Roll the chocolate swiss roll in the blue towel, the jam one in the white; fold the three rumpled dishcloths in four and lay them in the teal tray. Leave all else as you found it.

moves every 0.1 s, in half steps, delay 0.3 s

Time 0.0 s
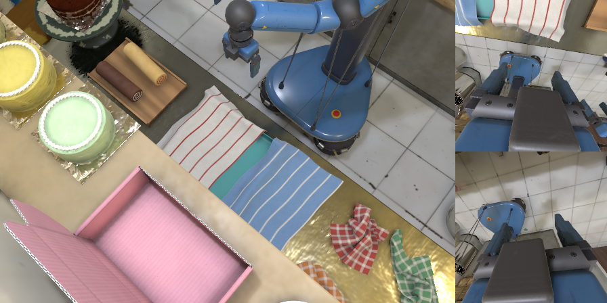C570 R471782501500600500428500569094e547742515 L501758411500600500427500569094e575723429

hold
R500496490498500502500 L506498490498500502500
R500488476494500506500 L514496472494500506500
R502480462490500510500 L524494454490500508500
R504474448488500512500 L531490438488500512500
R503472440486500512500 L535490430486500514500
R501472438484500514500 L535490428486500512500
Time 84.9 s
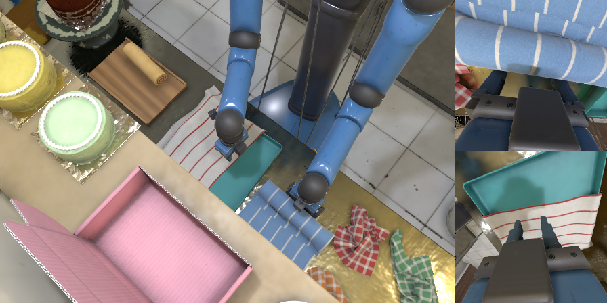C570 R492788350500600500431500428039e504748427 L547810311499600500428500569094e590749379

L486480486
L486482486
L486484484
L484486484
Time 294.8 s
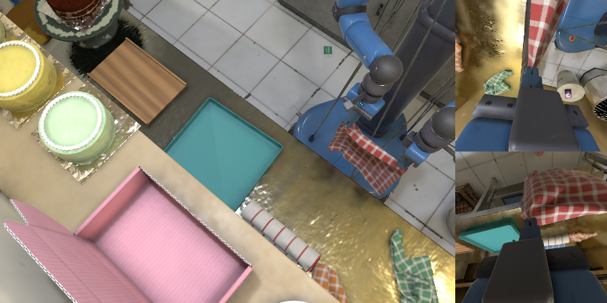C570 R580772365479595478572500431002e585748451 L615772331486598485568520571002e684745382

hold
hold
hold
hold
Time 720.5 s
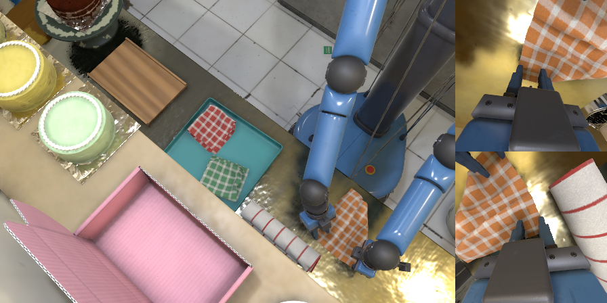C570 R560811288520591464413499451025e567716375 L588812267501600500546500589034e634734329

L502506500502500500493
hold
L500508500
hold
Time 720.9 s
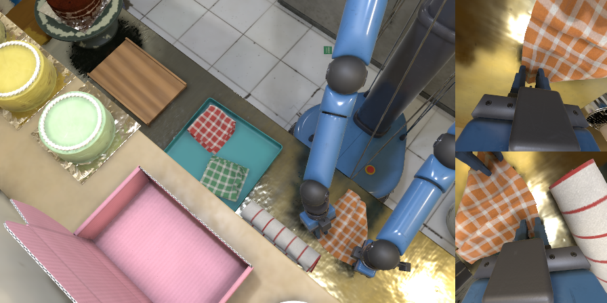C570 R560811288520591464413500451017e566714373 L588812267500600500546500589024e634734329

hold
R500508502500500500492 L500508500500500500491
R500508502500500500492 L500508500500500500491
R500508502502500500492 L500508500500500500495
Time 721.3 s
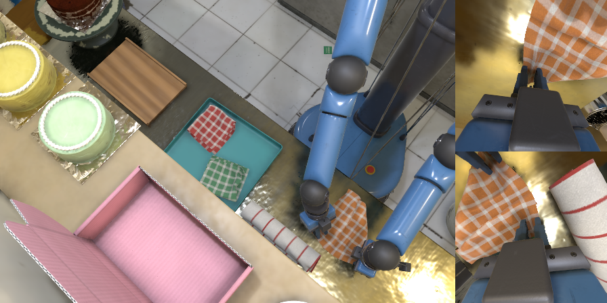C570 R560811288520591464413500451017e566714373 L588812267500600500546500589017e634734329

hold
R502508504502500500495
R502508504
R502510504
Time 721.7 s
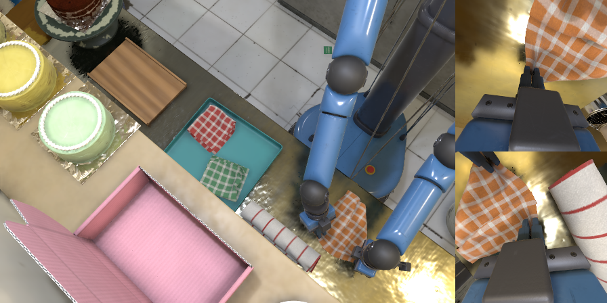C570 R560811288519591464413499451008e566713373 L588812267500600499546501589007e634735329

hold
hold
hold
R502508504
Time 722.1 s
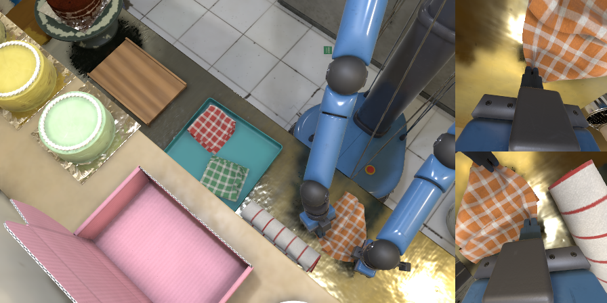C570 R560811288519591464413499451002e566713373 L588812267500600499546501589003e634735329

hold
L502510500
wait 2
R502502506500498502500 L502502502
R504492510498496504500 L504492504500502500500
R504482512496494506500 L506484506498504502500
R504468518494492510500 L508468510496506502500
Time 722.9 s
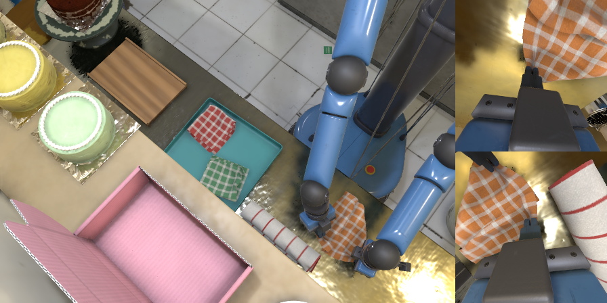C570 R560811288519591464413499451002e566713372 L588812267500600499546501589003e634735329

R506456524494490512500 L510454514494508502500
R508450530494488512500 L514450516494510504500
R508448530494488512500 L516450516494510504500
R506452532494488510500 L514452516492512504500
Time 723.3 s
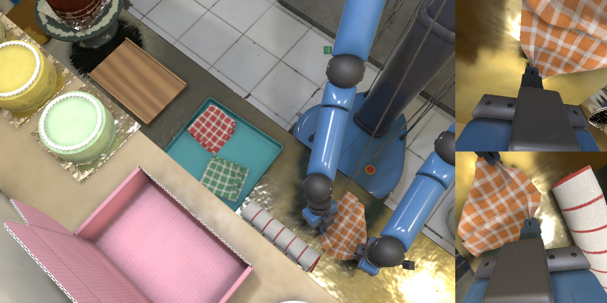C570 R560806291515591463416492447002e570727385 L589807268499600497549503587002e637737332

R506452532496486508500 L512452518492512506500
R506452534496486506500 L514452520494514506500
R506452538496486506500 L514452522494514506500
R508454540496488506500 L514454524492512506500
